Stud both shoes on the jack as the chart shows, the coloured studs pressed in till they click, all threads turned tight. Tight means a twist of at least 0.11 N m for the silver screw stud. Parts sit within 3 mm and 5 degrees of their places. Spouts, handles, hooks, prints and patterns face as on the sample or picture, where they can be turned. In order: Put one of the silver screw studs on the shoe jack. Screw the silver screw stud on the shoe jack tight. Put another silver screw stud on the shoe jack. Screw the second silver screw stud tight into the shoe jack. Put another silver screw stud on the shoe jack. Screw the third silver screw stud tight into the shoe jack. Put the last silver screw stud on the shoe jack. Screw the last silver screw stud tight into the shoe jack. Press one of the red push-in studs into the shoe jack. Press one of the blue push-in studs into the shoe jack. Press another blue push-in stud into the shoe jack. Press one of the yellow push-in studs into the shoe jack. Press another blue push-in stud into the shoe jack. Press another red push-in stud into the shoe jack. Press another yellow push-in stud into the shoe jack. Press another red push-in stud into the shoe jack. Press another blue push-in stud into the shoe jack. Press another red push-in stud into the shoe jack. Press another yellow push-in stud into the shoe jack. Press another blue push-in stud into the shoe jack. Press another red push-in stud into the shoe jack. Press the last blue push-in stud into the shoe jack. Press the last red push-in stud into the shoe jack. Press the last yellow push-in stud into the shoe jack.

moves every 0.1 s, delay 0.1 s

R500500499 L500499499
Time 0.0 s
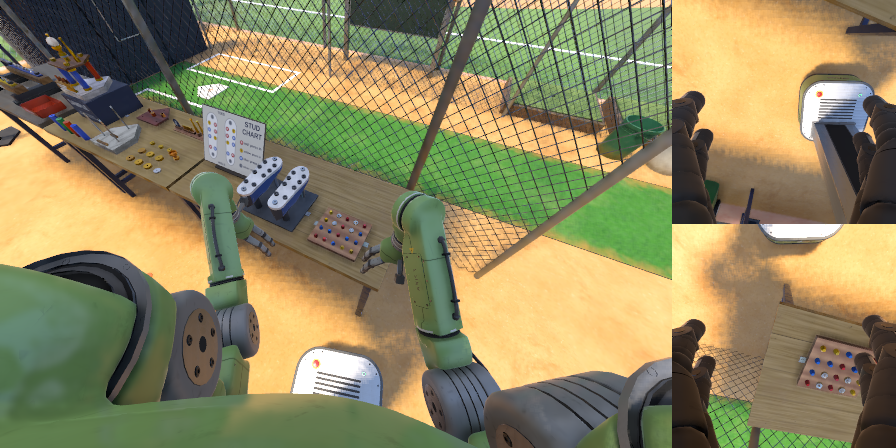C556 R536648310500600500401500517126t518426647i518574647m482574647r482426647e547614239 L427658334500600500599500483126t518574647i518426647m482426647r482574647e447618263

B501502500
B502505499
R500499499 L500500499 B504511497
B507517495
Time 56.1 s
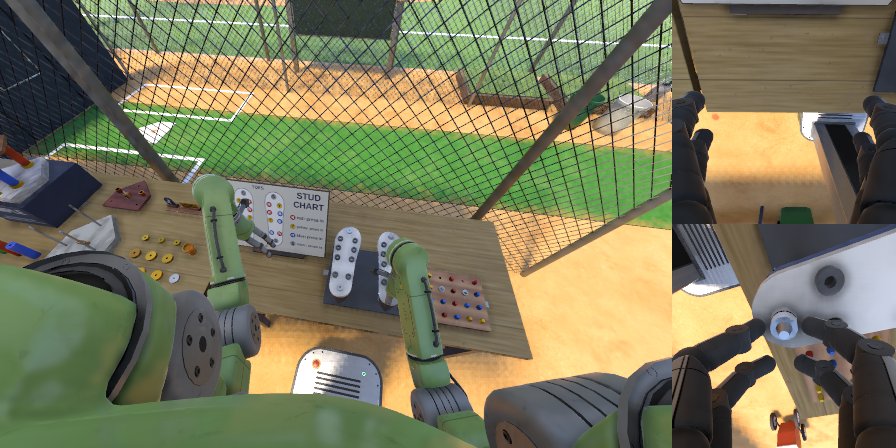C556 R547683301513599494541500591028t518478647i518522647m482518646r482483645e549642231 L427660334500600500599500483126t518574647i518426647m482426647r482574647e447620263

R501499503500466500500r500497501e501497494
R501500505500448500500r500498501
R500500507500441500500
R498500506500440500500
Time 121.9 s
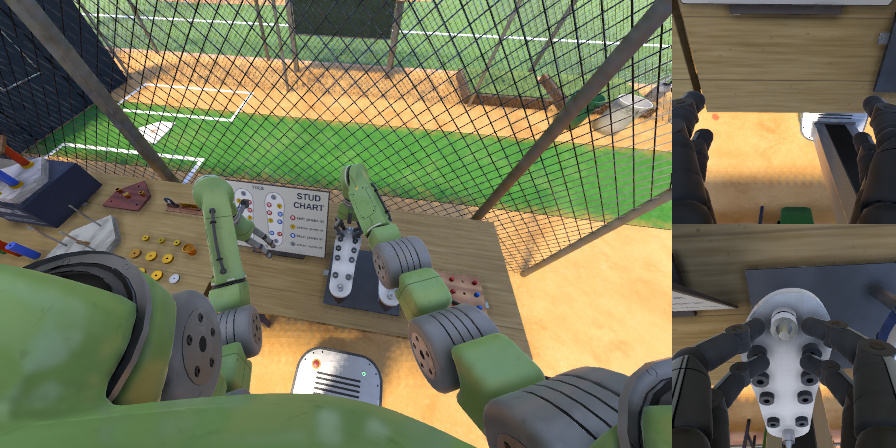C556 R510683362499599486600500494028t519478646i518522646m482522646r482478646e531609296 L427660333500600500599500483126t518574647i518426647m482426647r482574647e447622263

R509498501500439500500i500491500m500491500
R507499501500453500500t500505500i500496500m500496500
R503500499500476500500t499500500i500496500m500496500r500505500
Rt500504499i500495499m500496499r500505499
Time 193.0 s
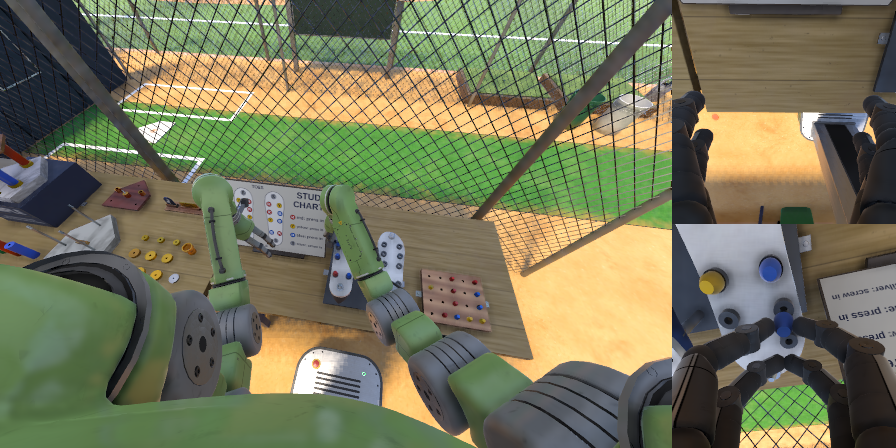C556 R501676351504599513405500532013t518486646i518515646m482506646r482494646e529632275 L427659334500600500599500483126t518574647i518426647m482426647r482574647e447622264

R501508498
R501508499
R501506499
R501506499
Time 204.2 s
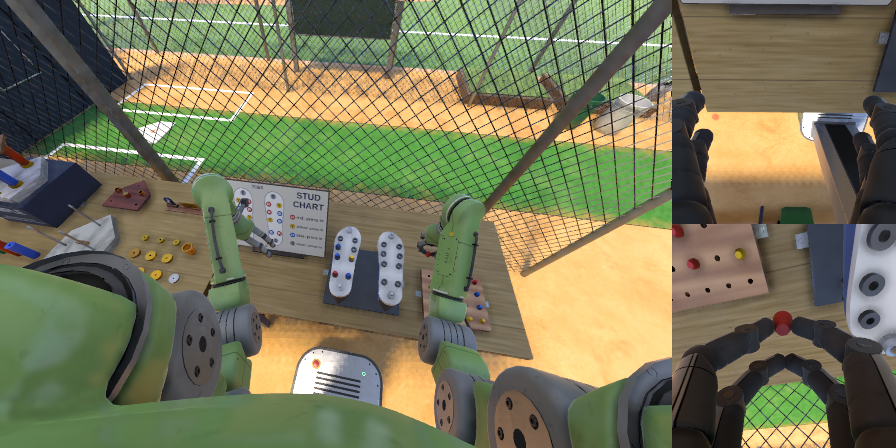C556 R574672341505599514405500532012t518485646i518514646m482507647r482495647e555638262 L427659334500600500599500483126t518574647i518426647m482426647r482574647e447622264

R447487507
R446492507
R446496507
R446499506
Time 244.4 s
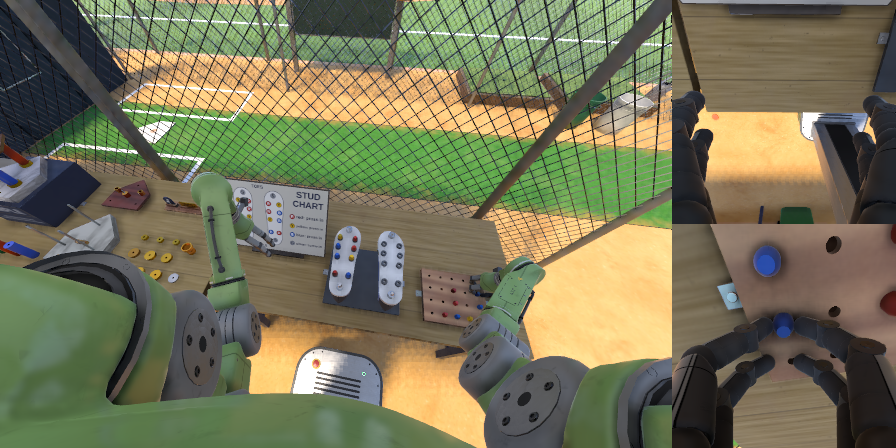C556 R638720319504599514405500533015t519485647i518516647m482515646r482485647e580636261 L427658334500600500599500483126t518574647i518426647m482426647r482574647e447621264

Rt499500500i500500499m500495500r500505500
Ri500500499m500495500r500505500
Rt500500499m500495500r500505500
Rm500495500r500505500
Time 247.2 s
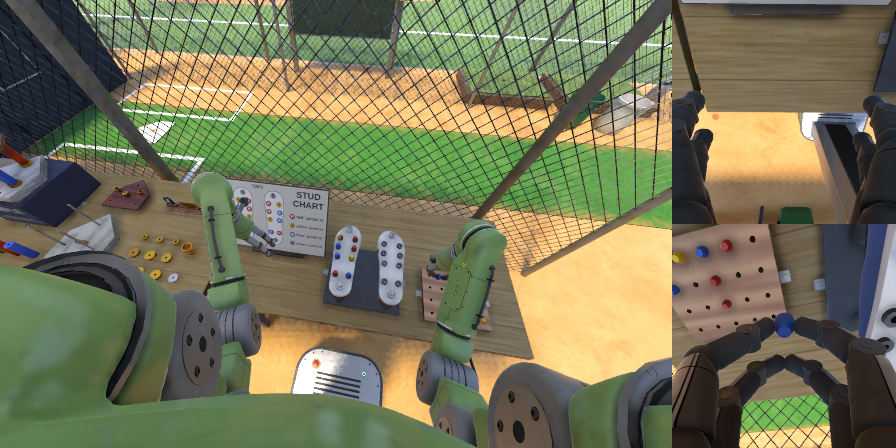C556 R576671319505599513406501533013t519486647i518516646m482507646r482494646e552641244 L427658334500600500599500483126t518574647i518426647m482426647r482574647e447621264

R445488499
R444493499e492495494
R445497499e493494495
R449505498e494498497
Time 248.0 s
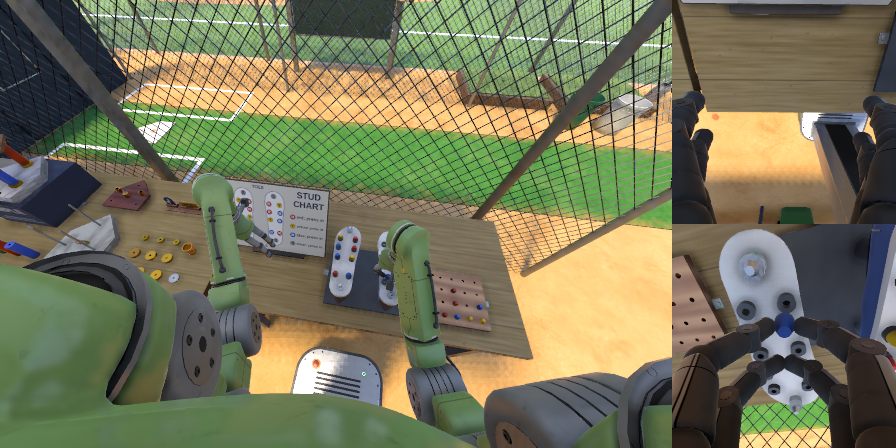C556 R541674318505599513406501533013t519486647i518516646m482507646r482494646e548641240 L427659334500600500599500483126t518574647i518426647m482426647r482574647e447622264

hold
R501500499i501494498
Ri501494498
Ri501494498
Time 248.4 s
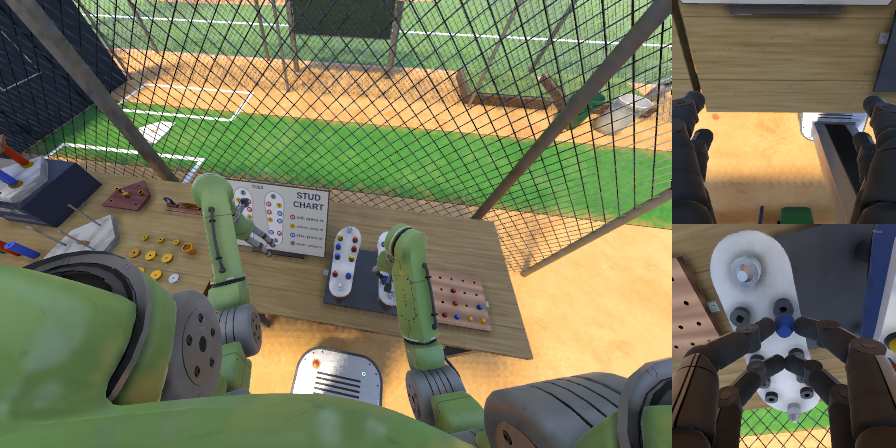C556 R540676318505599513406500533013t519486647i518516646m482507646r482494646e547642239 L427659334500600500599500483126t518574647i518426647m482426647r482574647e447622264

Ri501494498
Ri501494498
R501500499i501494498
Ri502494498
Ri502494498
Ri502494498
Ri502494498
R500502498i502494498
R500506498i502494498
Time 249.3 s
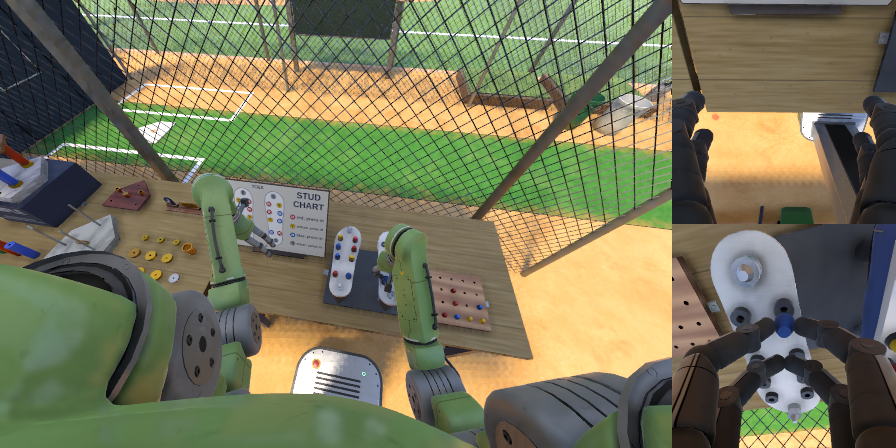C556 R540676318504599513405500533013t519486647i518516646m482507646r482494646e548642239 L427659334500600500599500483126t518574647i518426647m482426647r482574647e447622264

R501508498i502494498
R501507499i502494498
R500506499i502494498
R500506499i502494498
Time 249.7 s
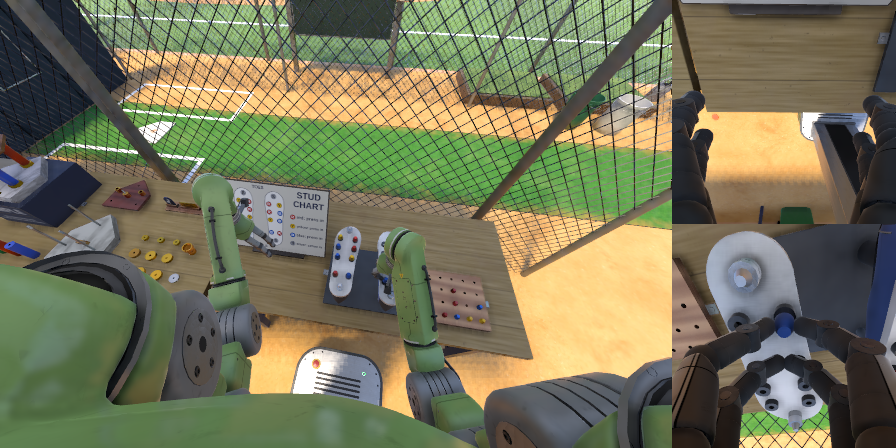C556 R540680318504599513405500533013t519486647i518516646m482507646r482494646e548643238 L427659334500600500599500483126t518574647i518426647m482426647r482574647e447622264

R501505498i502494498
Ri502494498
R500500499i502494498
Ri502494498
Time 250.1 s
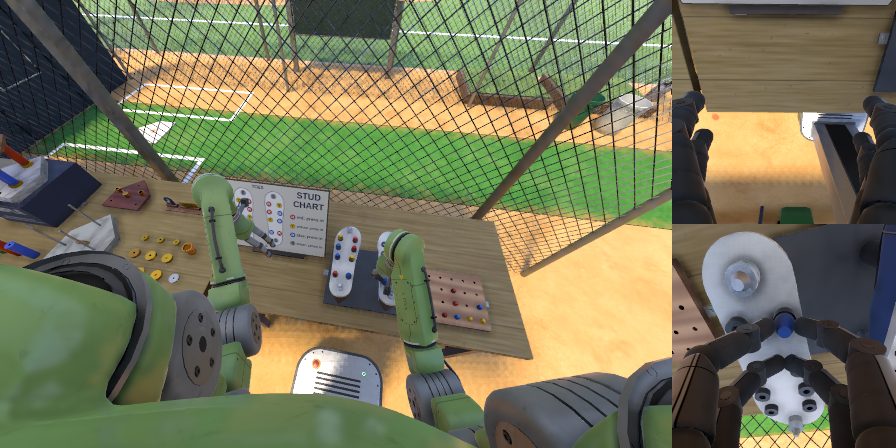C556 R540681318504599513405500533013t518486647i518516646m482507646r482494646e548644238 L427659334500600500599500483126t518574647i518426647m482426647r482574647e447622264

Ri502494498
R501501499t500515493i502478491m500480490r500520490
R501505499t500531481i502458472m500461470r500539470
R500508499t500543466i501445448m500449445r500550445
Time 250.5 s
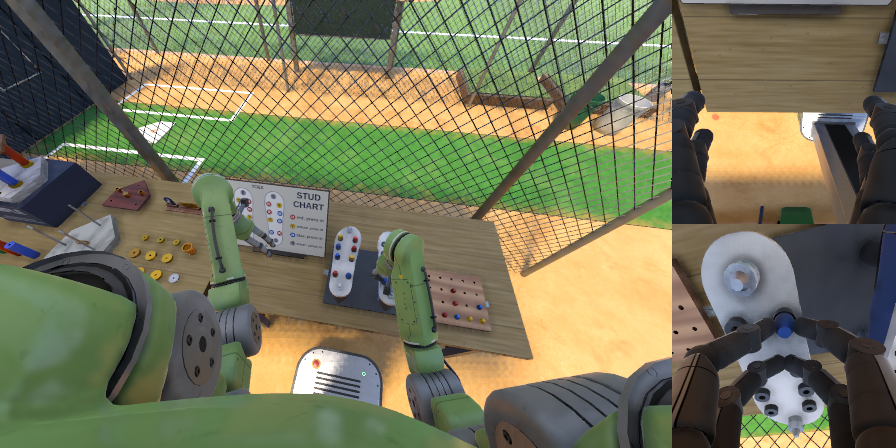C556 R540682318504599513405500533011t518487646i518515646m482505645r482495645e548644238 L427659334500600500599500483126t518574647i518426647m482426647r482574647e447622264

R500510498t500543465i501445445m500449442r500551442
R500512498i501445447m500450443
R500514498m500450444r500550444
R500517498t500542467i500446449
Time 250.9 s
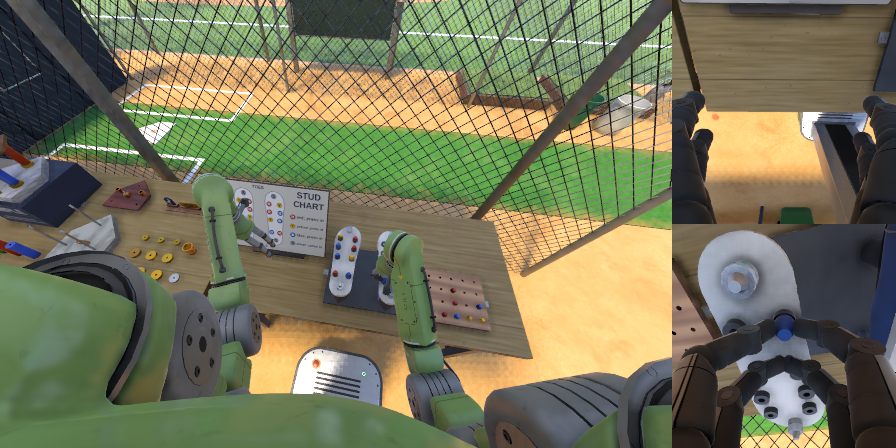C556 R540683319504599513405500533009t518488644i518513643m482504644r482496644e548644239 L427659334500600500599500483126t518574647i518426647m482426647r482574647e447622265

R501519498i500446450
R501520497
R502520497
R502518497
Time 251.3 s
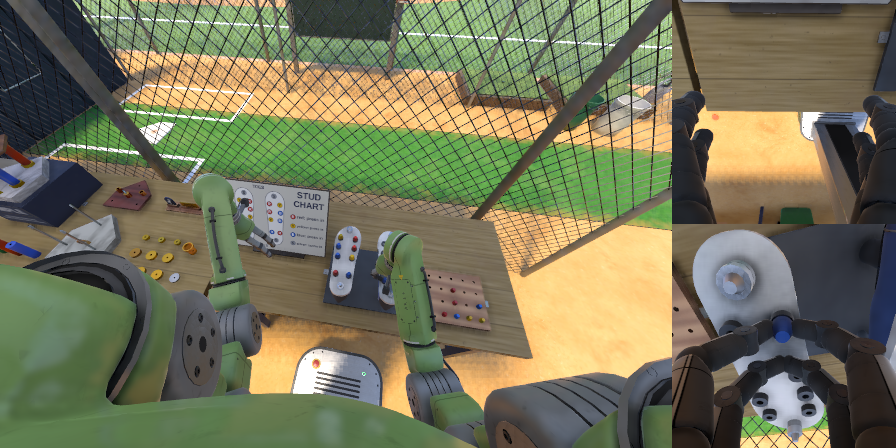C556 R540684320504599514406499533009t518486643i518512642m482504644r482496644e548644239 L427659335500600500599500483126t518574647i518426647m482426647r482574647e447622265

R502513497i500447453
R502508497
R502504497
R501500497
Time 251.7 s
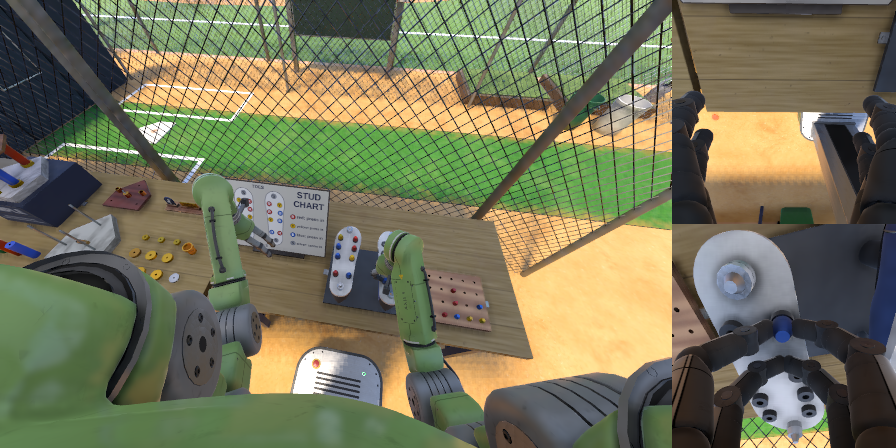C556 R540683319504599512406499533009t518486643i518512643m482504644r482496644e548644238 L427659334500600500599500483126t518574647i518426647m482426647r482574647e447622264

R501495497t500543469i500447451
R501494497
hold
hold
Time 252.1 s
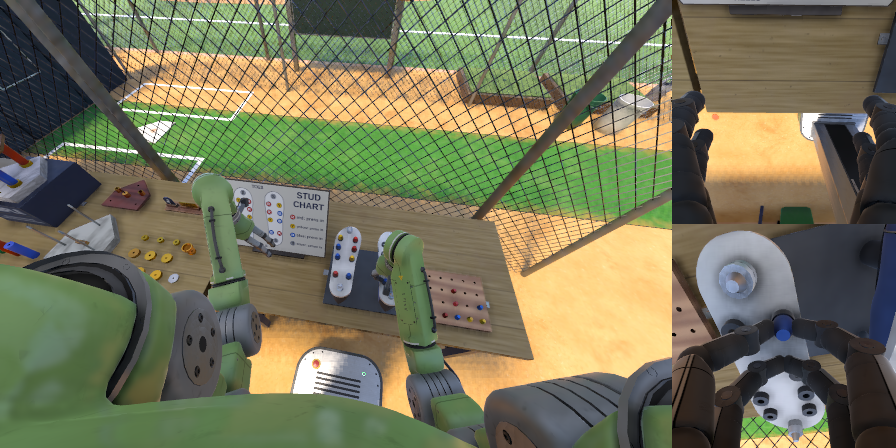C556 R540682318504599512406500533009t518487643i518513643m482504644r482496644e548644236 L427659333500600500599500483126t518574647i518426647m482426647r482574647e447621263

R501495498
Ri500446449
Rt500525487i500466480m500467477r500533477
R501496498t500499500i500499500m500499500r500501500
Ri500501500m500501500r500499500
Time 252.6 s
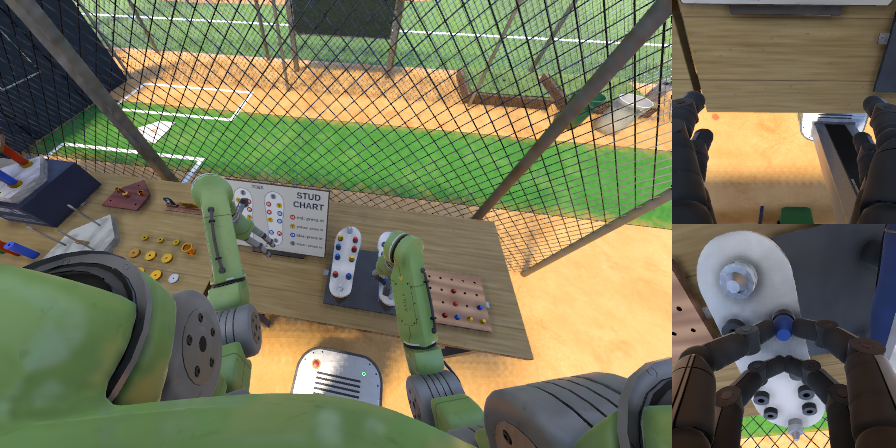C556 R540682318504599513406500533010t518487644i518513644m482504644r482495644e548644236 L427659333500600500599500483126t518574647i518426647m482426647r482574647e447621263

R501496498t500498499
R501496498t500498499i500500499m500501499r500499499
R500495499t500497500i500500499m500501499r500499499
R500489500t500499500i500501499
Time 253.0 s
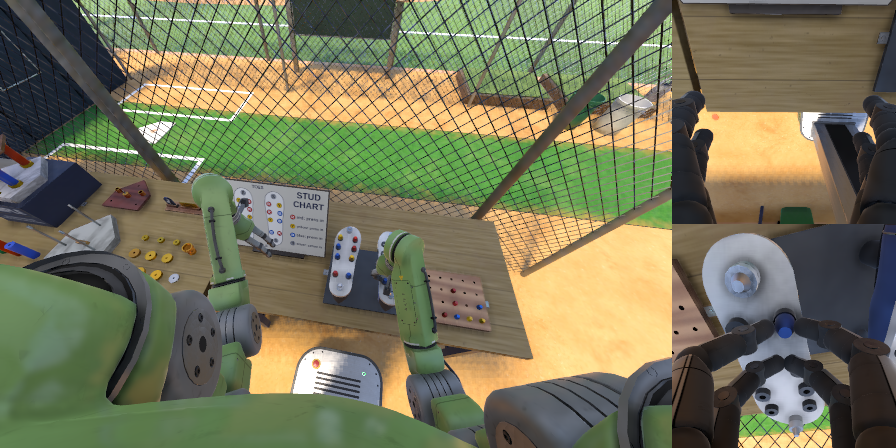C556 R540681318504599513406500533015t518485643i518516645m482507645r482493645e548644238 L427659334500600500599500483126t518574647i518426647m482426647r482574647e447622264

R500480500t500501500i500501500m500502500r500498500
R509475499t500500501i500502501m500510501r500491501
R523474500t500498502i500502502m500511502r500489502
R537480501t500497503i500502502m500510502
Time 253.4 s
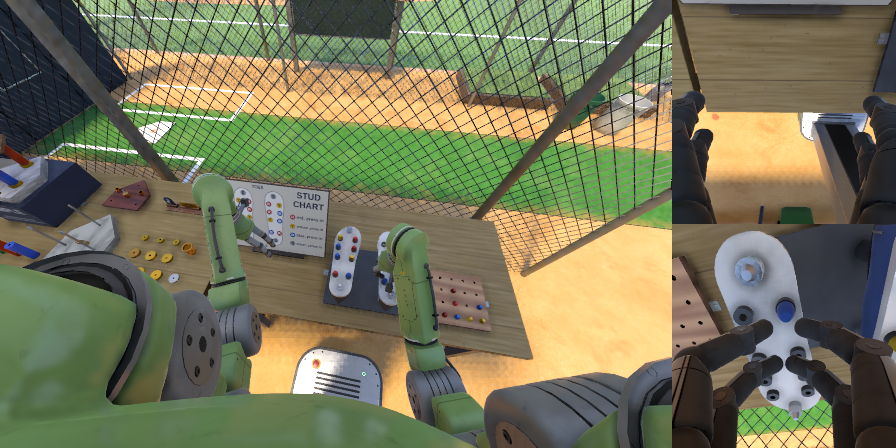C556 R542674318504599513405500533017t518484644i518517644m482510645r482490645e548642239 L427659334500600500599500483126t518574647i518426647m482426647r482574647e447622264

R549490502t500497502i500502501r500494501
R555501502i500501501
R556508503
R554515502
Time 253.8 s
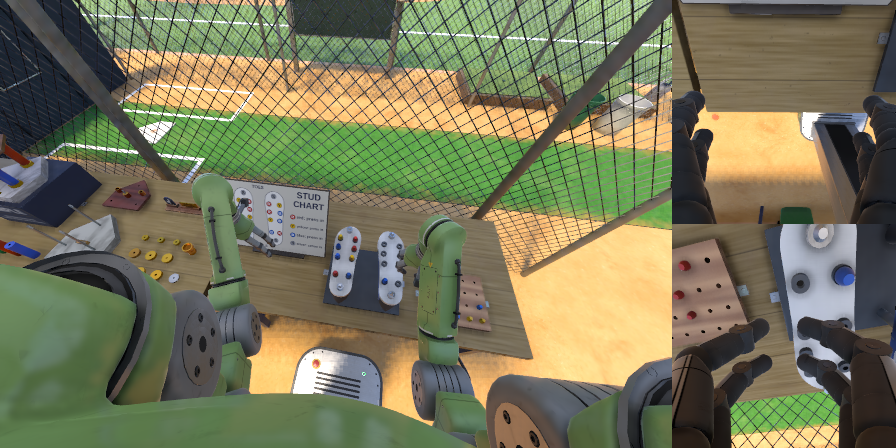C556 R564669320504599513405499533023t518480646i518520646m482519646r482480647e551639243 L427659334500600500599500483126t518574647i518426647m482426647r482574647e447622264

R552520502i500501500
R550525502
R547530502
R545533502
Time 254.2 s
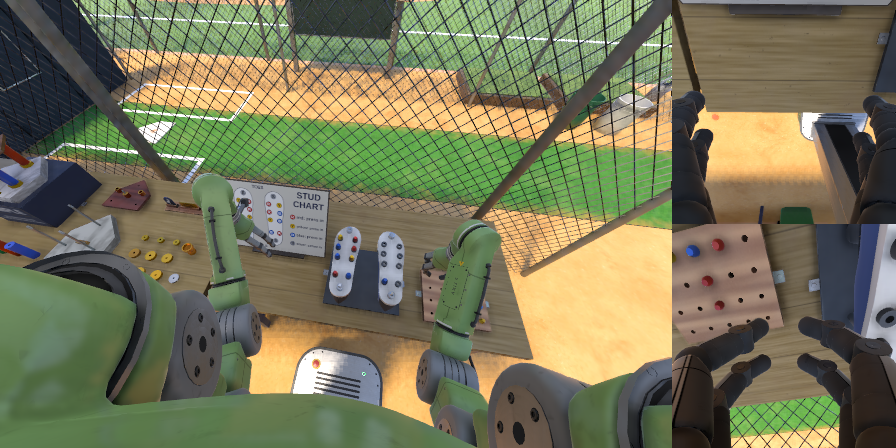C556 R583677321504599512405499533024t518480646i518520646m482520647r482480647e554641245 L427659334500600500599500483126t518574647i518426647m482426647r482574647e447622264

R544535502
R543536502
R542537502
R537538502
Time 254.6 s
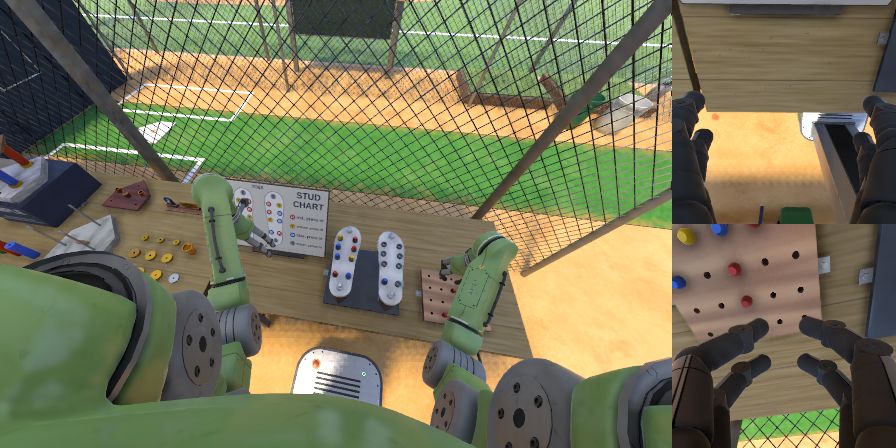C556 R604694322503599512405499532024t518480646i518521646m482520647r482480647e561642251 L427659334500600500599500483126t518574647i518426647m482426647r482574647e447622264

R530540501
R520537501
R510530500
R503519500
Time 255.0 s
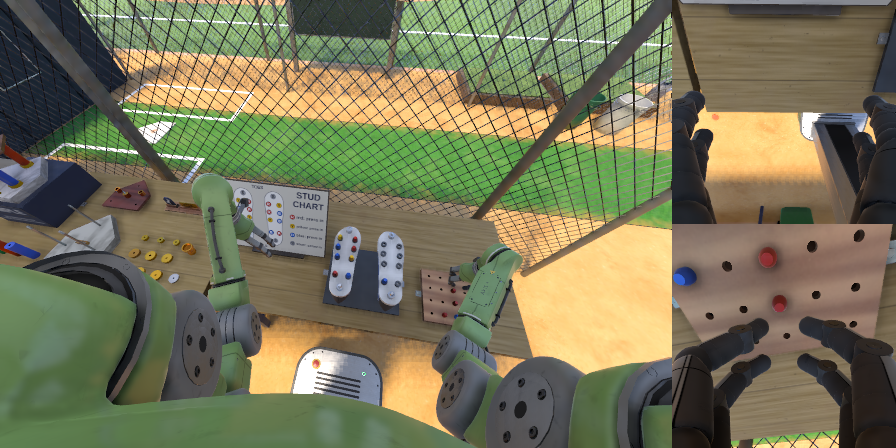C556 R615708322504599512405499532024t518480646i518521646m482520647r482480647e565642254 L427659334500600500599500483126t518574647i518426647m482426647r482574647e447622264

R499509500
hold
hold
hold
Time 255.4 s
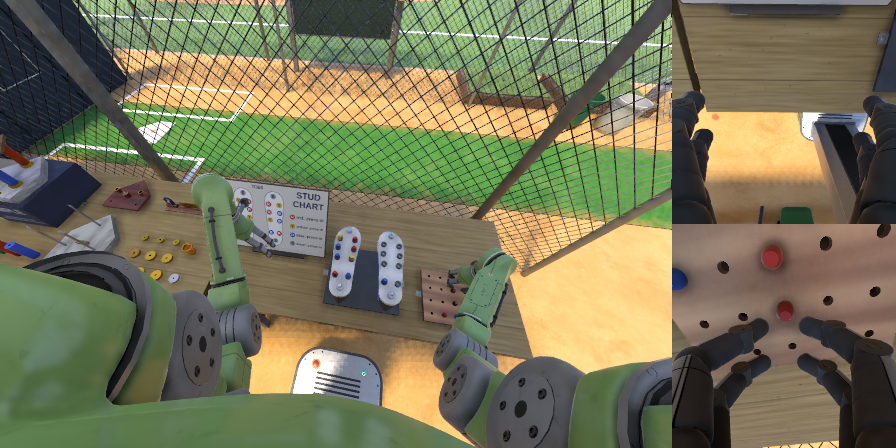C556 R616714323504599513405500533024t518480646i518521646m482520647r482480647e566642254 L427659334500600500599500483126t518574647i518426647m482426647r482574647e447622264

hold
R499507500
R499514500
R499515500
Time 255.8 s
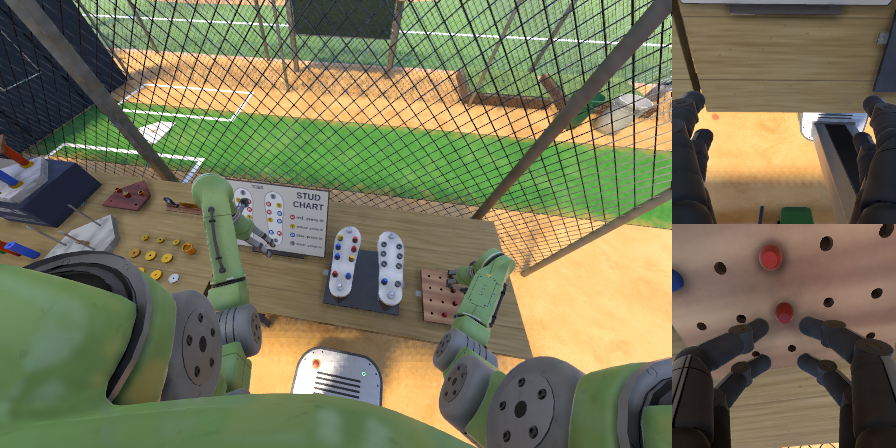C556 R616716323504599513405500533024t518480646i518521646m482520647r482480647e566642255 L427659334500600500599500483126t518574647i518426647m482426647r482574647e447622264

R500512499
R500506499
hold
hold
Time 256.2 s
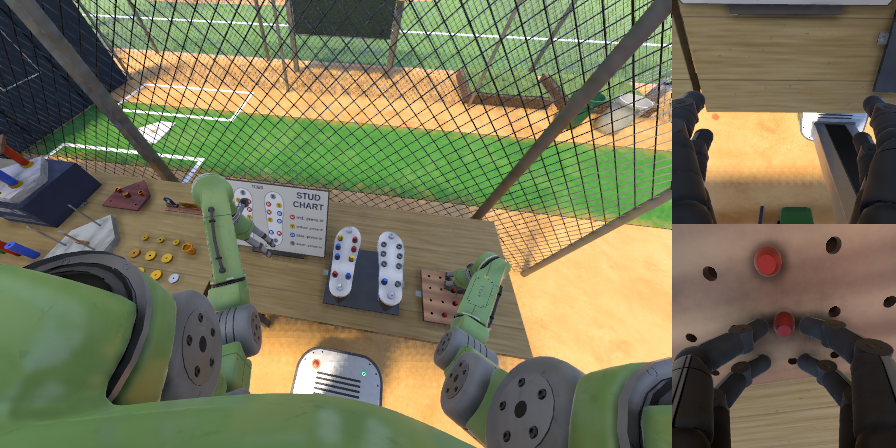C556 R616720323504599513405500533024t518480646i518521646m482520647r482480647e566642255 L427659334500600500599500483126t518574647i518426647m482426647r482574647e447622264

Rt500502500i500498500m500497500r500503500
Rt500505500i500495500m500495500r500505500
hold
Rt500505500i500495500m500495500r500505500
Rt500505500i500495500m500495500r500505500
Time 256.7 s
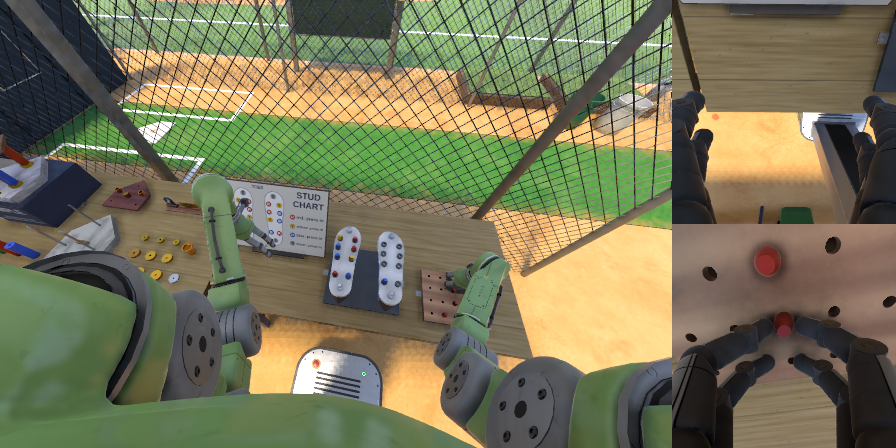C556 R616720323504599513405500533015t518485647i518516647m482515647r482484647e566642255 L427659334500600500599500483126t518574647i518426647m482426647r482574647e447622264

Rt501500500i500499500m500495500r500505500
Ri500500499m500495500r500505500
Rm500495500r500505500
Rm500495500r500505500
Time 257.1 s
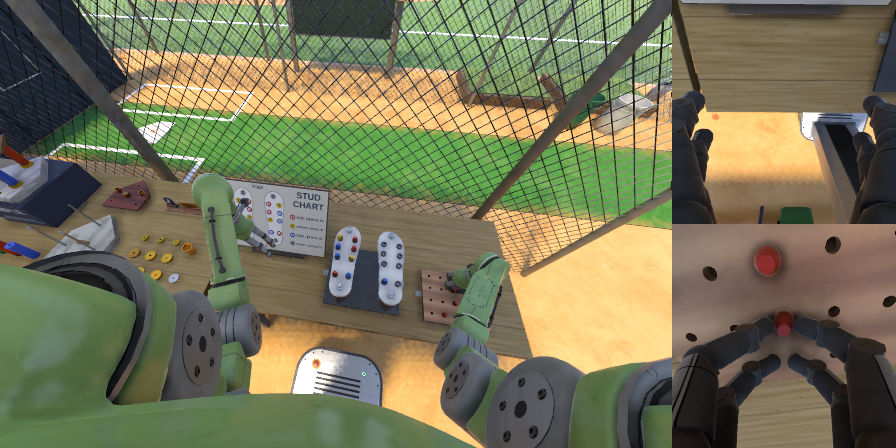C556 R616720323504599513405500533015t519485647i518516646m482509647r482490647e566642255 L427659334500600500599500483126t518574647i518426647m482426647r482574647e447622264

Rm500495500r500505500
Rt499502500i500498500m500497499r500503499
Rt499505498i500494498m500495497r500505497
hold
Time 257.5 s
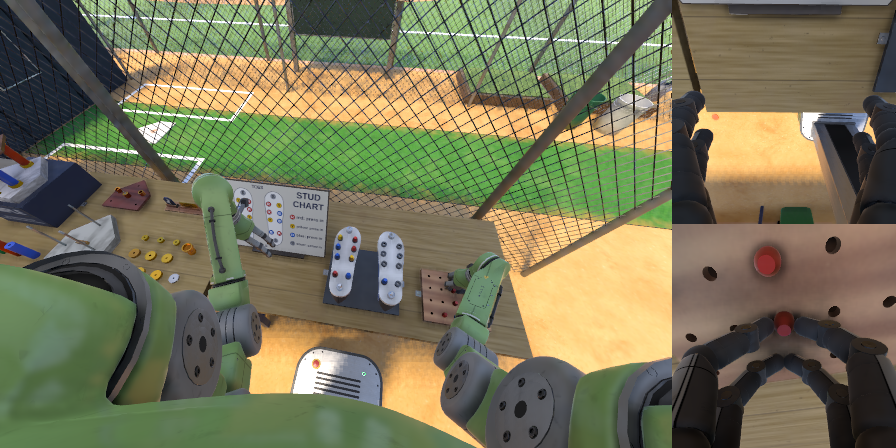C556 R616720323504599513405500533014t518486647i518516646m482506647r482493647e566642255 L427659334500600500599500483126t518574647i518426647m482426647r482574647e447622264

Rt500505498i500494498m500495497r500505497
Rm500495498r500505498
hold
hold
R499492499t500504499
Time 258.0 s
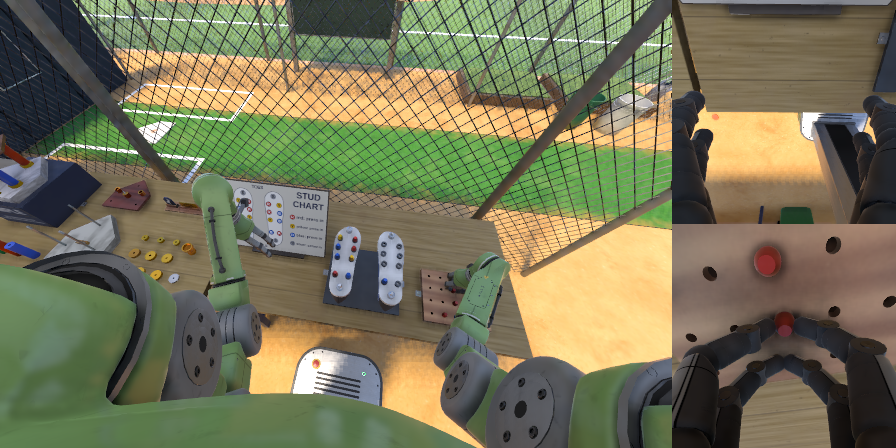C556 R616720323504599513405500533013t518486646i518515646m482506646r482493646e566642255 L427659334500600500599500483126t518574647i518426647m482426647r482574647e447622264

R499482499
R497471499
R494462499
R485458498
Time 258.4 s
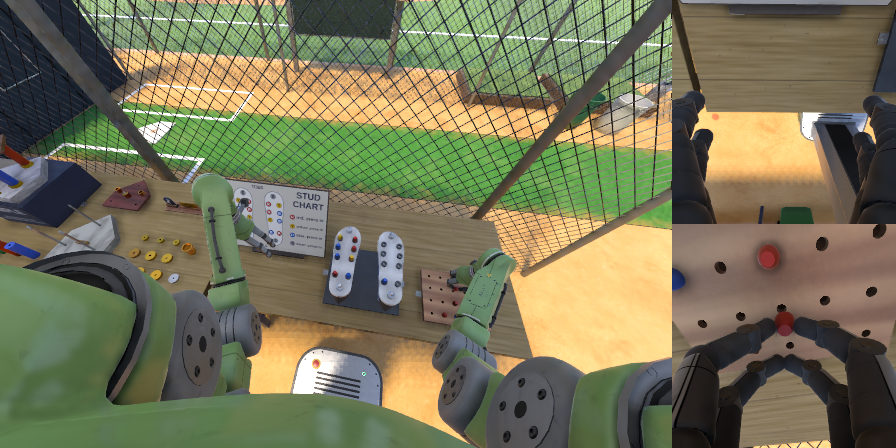C556 R614709323505599513405500533013t518487646i518515646m482506646r482493646e564642253 L427659334500600500599500483126t518574647i518426647m482426647r482574647e447622264

R475457497
R466459496
R461463496
R458465496
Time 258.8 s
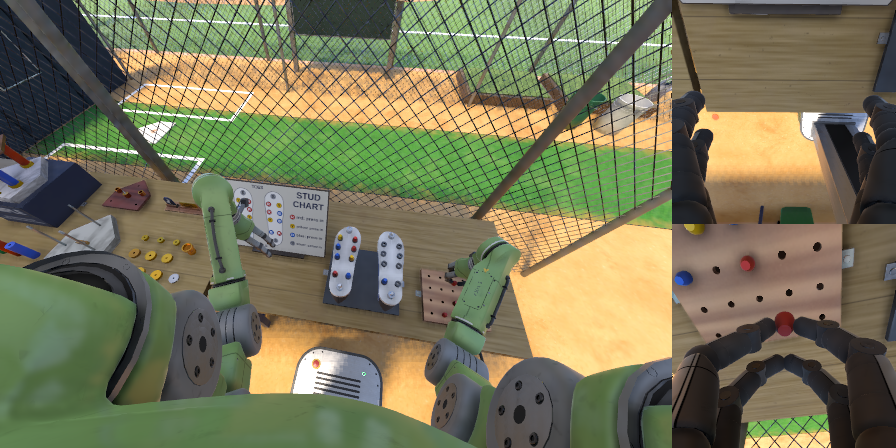C556 R604694321505599513406500533012t518487646i518515646m482506646r482493646e560643250 L427659334500600500599500483126t518574647i518426647m482426647r482574647e447622264

R458465496
R458466496
R457468495
R455471495
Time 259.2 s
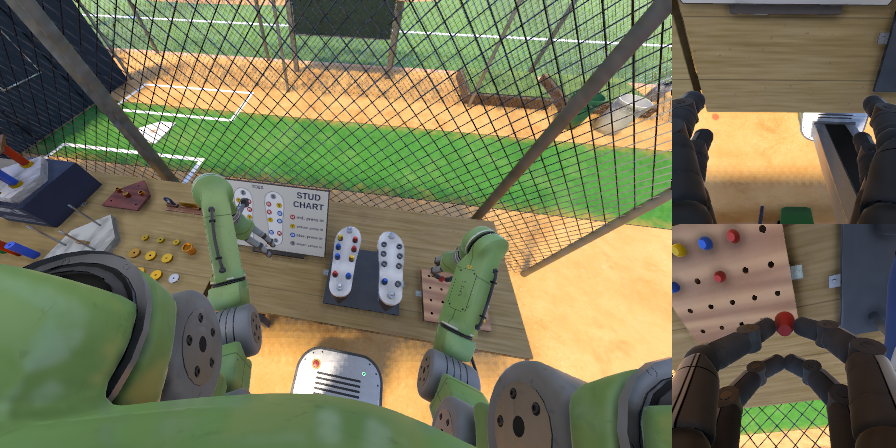C556 R586679320505599513406501533012t518487646i518515646m482506646r482493646e554642245 L427659334500600500599500483126t518574647i518426647m482426647r482574647e447622264

R453474495
R450481495i499494498
R449489495i499494498
R453500495i499494498
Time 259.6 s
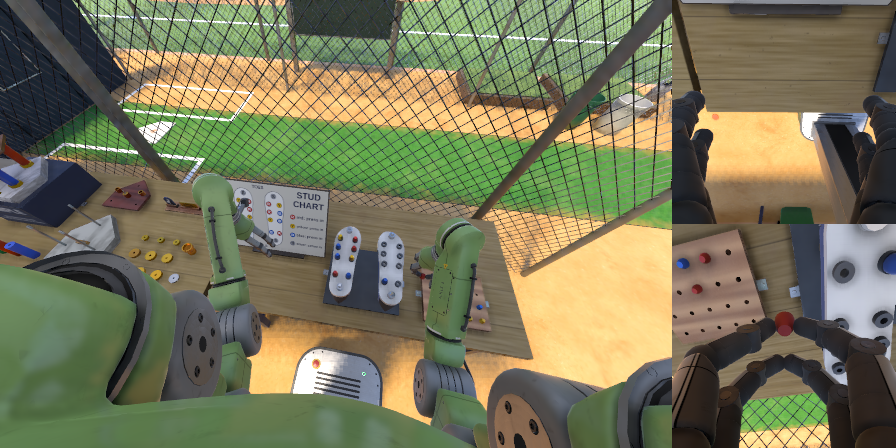C556 R566669318505599513406501533012t518487646i518515646m482506646r482493646e550640241 L427659334500600500599500483126t518574647i518426647m482426647r482574647e447622264

R460510495500499501500i499494498
R475517497i499494498
R489519498i498494498
R498512499i498494498
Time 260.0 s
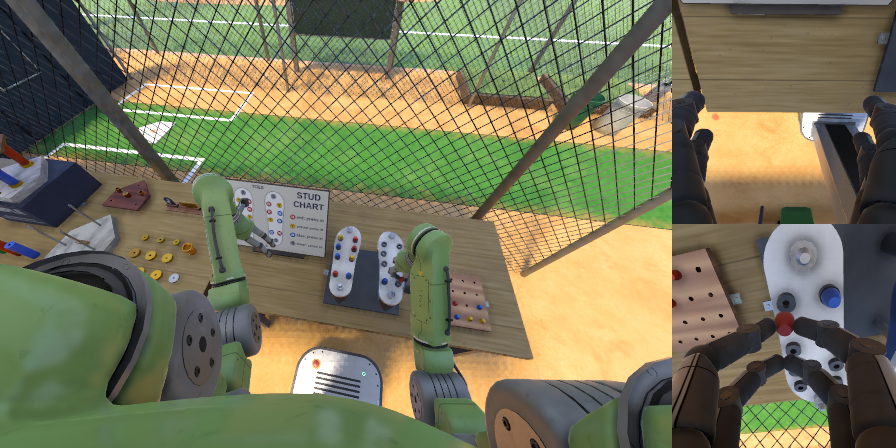C556 R552675317505599513405500532012t518487646i518515646m482506646r482493646e549642237 L427659334500600500599500483126t518574647i518426647m482426647r482574647e447622264

R500504499i498494498
Ri498494498
Ri498494498
Ri498494498
R501503498i498494498
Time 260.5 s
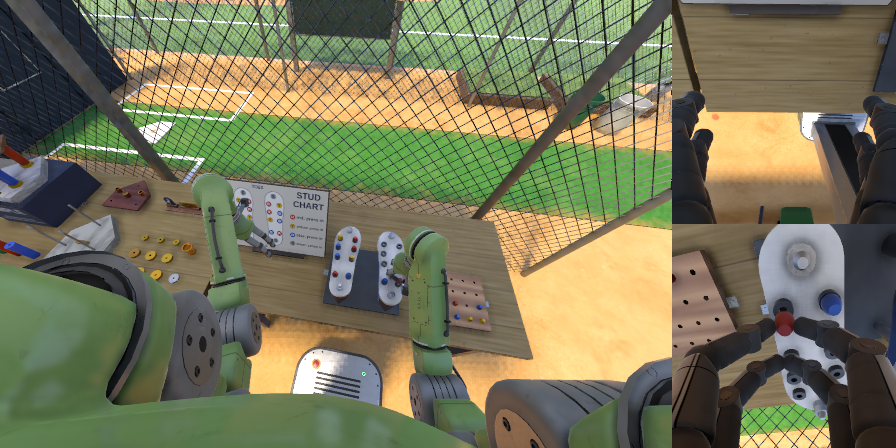C556 R551676317504599513405500532012t518487646i518515646m482506646r482493646e548643237 L427659334500600500599500483126t518574647i518426647m482426647r482574647e447622264

R501507498i498494498
R501508499t501504499i498494498
R501507499i498494498
R500506499i498494498
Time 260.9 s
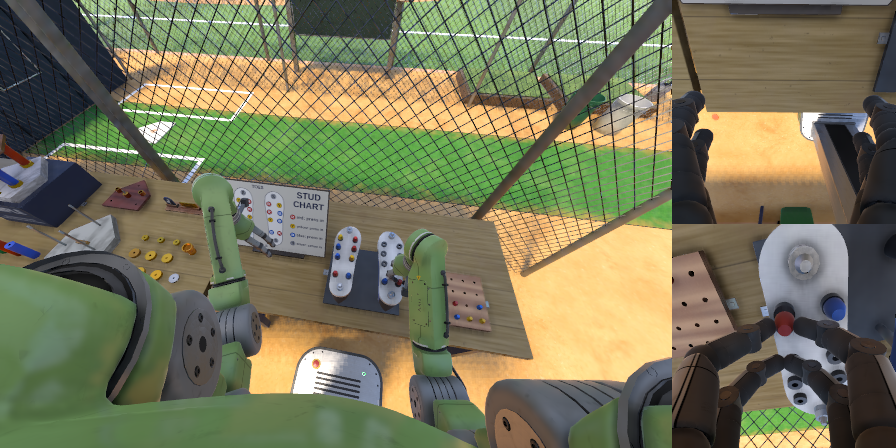C556 R552679316504599513405500532012t519487647i518515646m482506646r482493646e548644236 L427659334500600500599500483126t518574647i518426647m482426647r482574647e447622264

R500505499i498494498
Ri498494498
Ri498495499
Ri498494499
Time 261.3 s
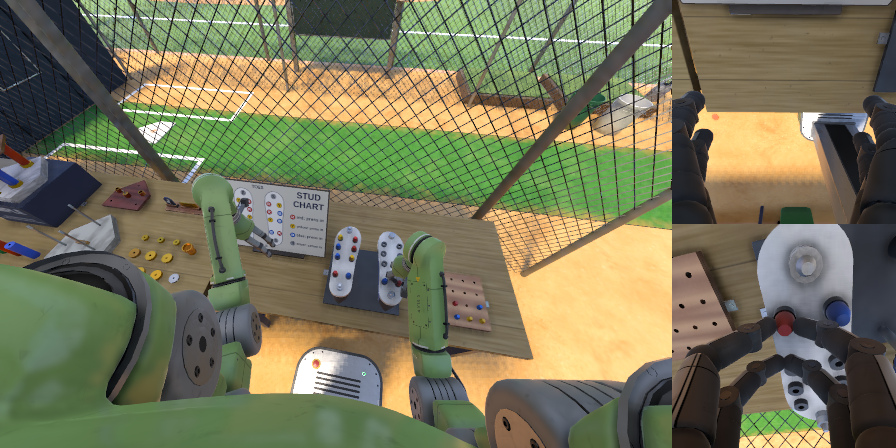C556 R552681317504599513405500532011t519487647i518515646m482506646r482493646e549644235 L427659334500600500599500483126t518574647i518426647m482426647r482574647e447622264

Ri498494499
R500502499t500508497i498488496m500489495r500512495
R500504499t500523488i498467482m500469480r500531480
R500507498t500537474i499451460m500453456r500547457
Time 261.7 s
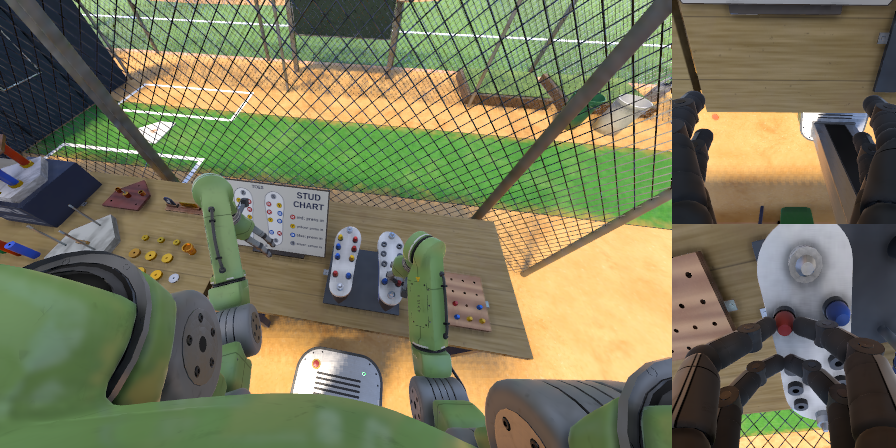C556 R552681317504599513405500532010t519487646i518514646m482506646r482494646e549644236 L427659334500600500599500483126t518574647i518426647m482426647r482574647e447622264

R501510498t499543464i499445445m500448440r500552441
R501513498i499446446
R500515498i500446447m500449441
R500518498i500446448m500449442
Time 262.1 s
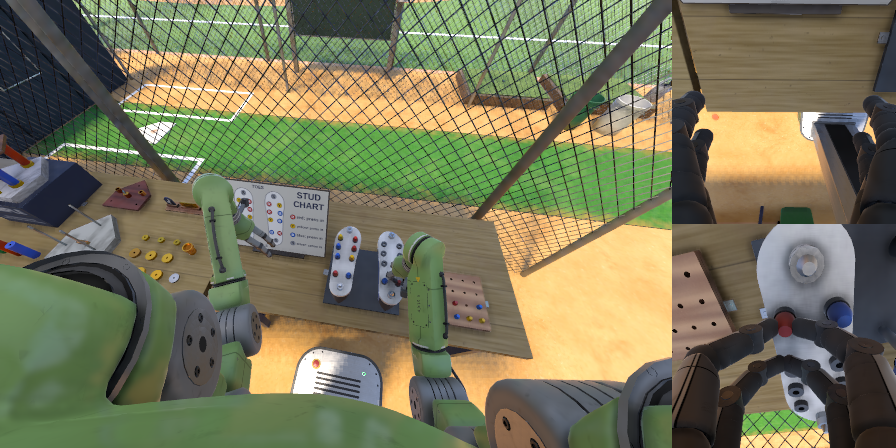C556 R552682317504599514405500532007t518489644i518513644m482504645r482496645e549644236 L427659334500600500599500483126t518574647i518426647m482426647r482574647e447622265

R500521498t500542468i500446450
R501523497
R502523497t500543469i500448453
hold
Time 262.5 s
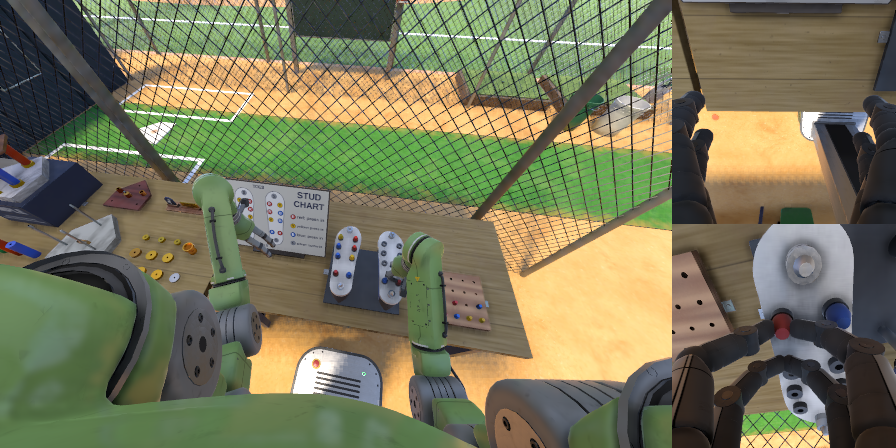C556 R552683319504599514405499532008t518487642i518511642m482504645r482496645e549645238 L427659335500600500599500483126t518574647i518426647m482426647r482574647e448622266

R502518497
R502513497
R502509497
R502504497
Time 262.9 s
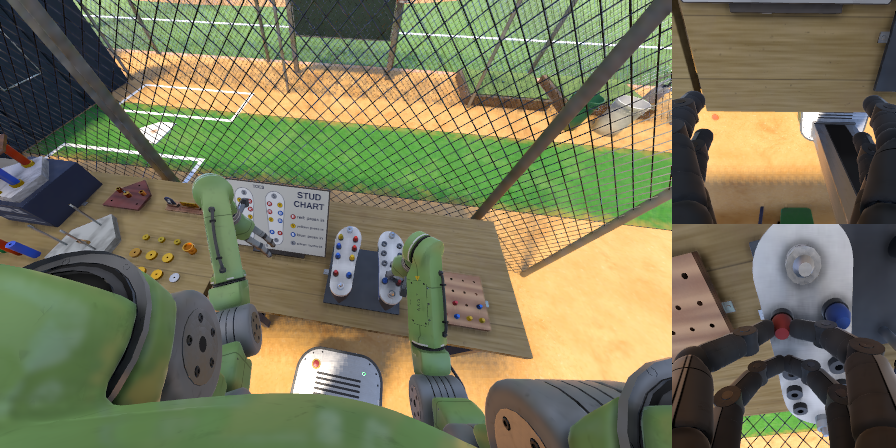C556 R552682318504599513405500532008t518487642i518511642m482504645r482496645e549644237 L427659334500600500599500483126t518574647i518426647m482426647r482574647e448622265

R502500497
R502497497
R501497497
Ri500448450
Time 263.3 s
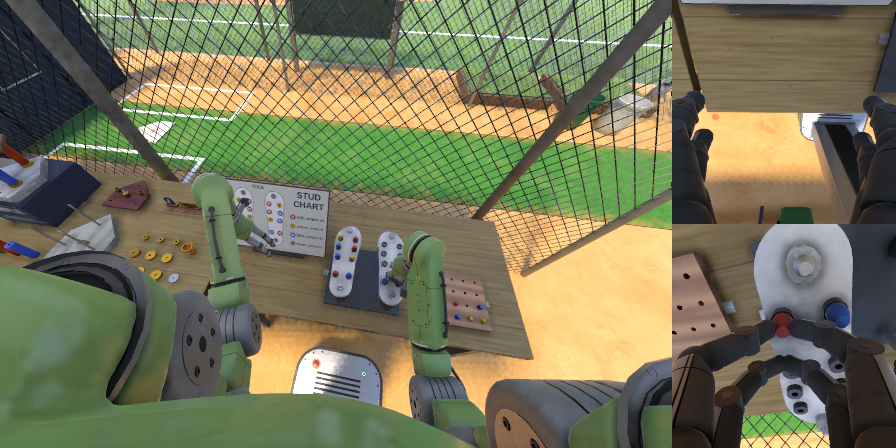C556 R552681316504599513405500532007t518488643i518512643m482504645r482496645e549644235 L427659334500600500599500483126t518574647i518426647m482426647r482574647e447621264

R501498498
hold
Rt500533479i500455465m500455460r500545460
R501499498t500512495i500481492m500481490r500519490
R501500498t500499500i500499500m500500501r500500501
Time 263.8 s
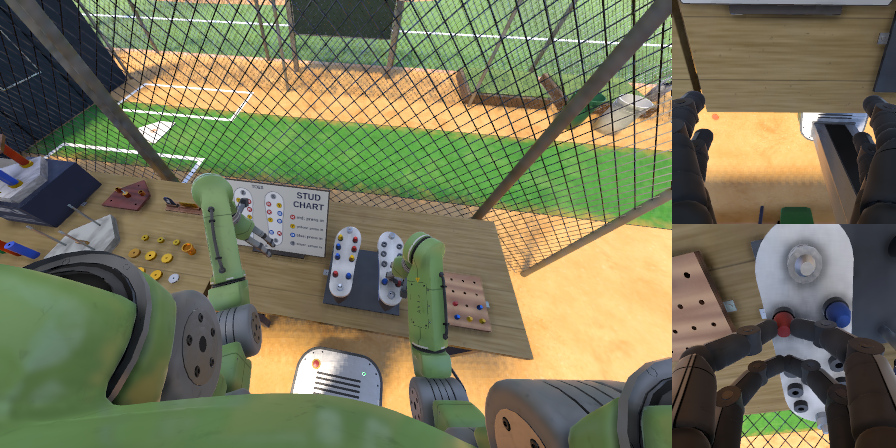C556 R552681316504599513405500532007t518489643i518512644m482504645r482496645e549644235 L427659334500600500599500483126t518574647i518426647m482426647r482574647e447622264

R501500498t500498500i500500499m500501500r500499500
R501499498t500498499i500500499m500501499r500499499
R500496498t500498500i500500499m500501499r500499499
R500492499t500497500i500501499m500501499r500498499
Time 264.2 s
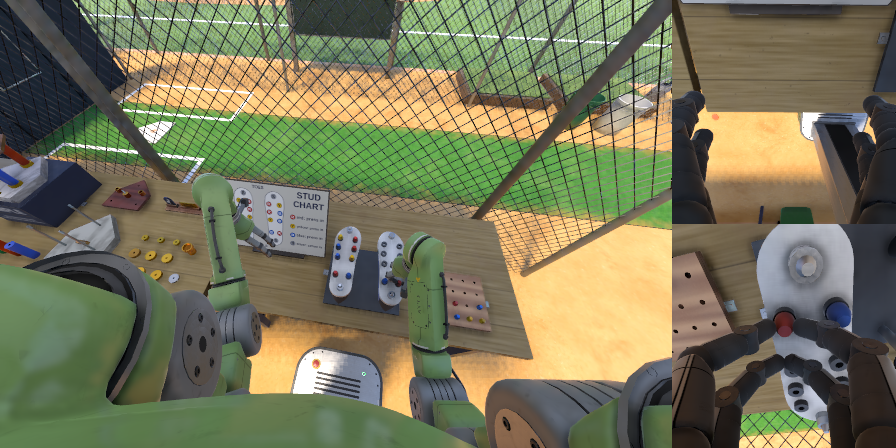C556 R552681316504599513405500532012t518486643i518515645m482507646r482493646e549644235 L427659334500600500599500483126t518574647i518426647m482426647r482574647e447622264

R501485499t500499500
R503478498t500498501i500503501m500507500r500493500
R514474495t500498502i500503502m500511501r500489501
R527476492t500497502i500503502m500511501
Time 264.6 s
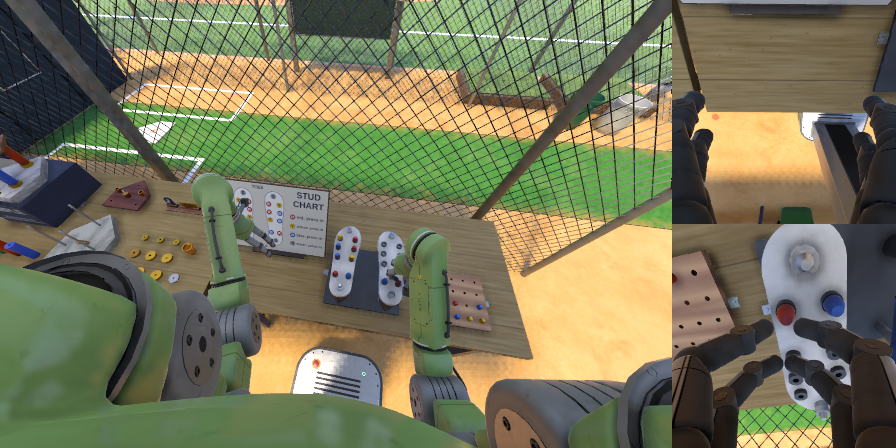C556 R553674316504599513405500532017t518484644i518517644m482511645r482489645e549642237 L427659334500600500599500483126t518574647i518426647m482426647r482574647e447622264

R540488488t500497502i500502502
R548501486i500502501r500497501
R550512485
R549520485
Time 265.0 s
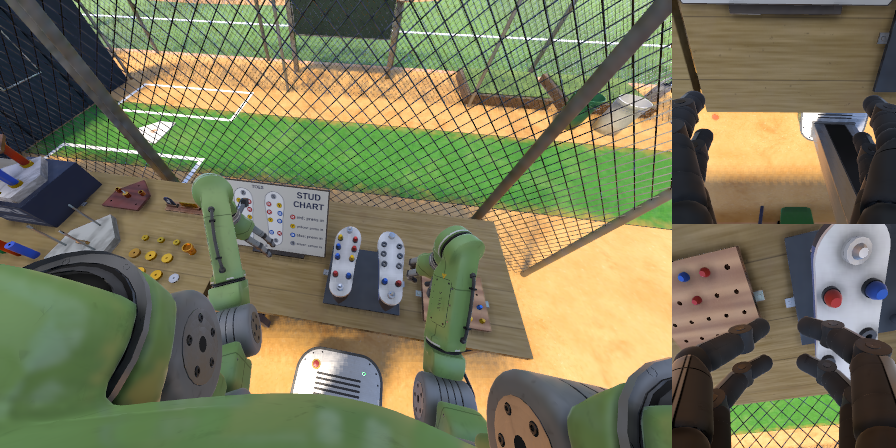C556 R568670312504599513405499532022t518481646i518520646m482519646r482481646e549640236 L427659334500600500599500483126t518574647i518426647m482426647r482574647e447622264

R547524486
R546527487
R544529487
R544530486
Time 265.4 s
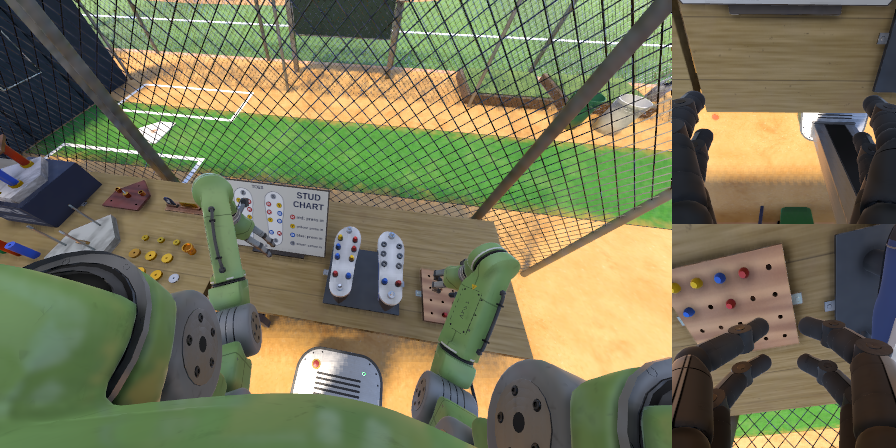C556 R588679306503599513405499532023t518480646i518520646m482520646r482480647e550643235 L427659334500600500599500483126t518574647i518426647m482426647r482574647e447622264

R544530487
R544531487
R543531488
R541532488
